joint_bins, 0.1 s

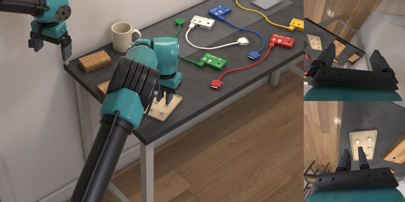R joints -14 60 67 -22 60 26, 775 -111 85, -1 0 -100, 0 100 0, 22. L joints -15 29 95 -22 63 26, 626 204 275, 0 0 -100, 0 100 0, 94. Camera -364 -636 1207, 66 33 -67, 45 -89 0

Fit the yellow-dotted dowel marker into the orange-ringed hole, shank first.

129 132 124 128 128 128 59 128 128 128 128 128 128 255
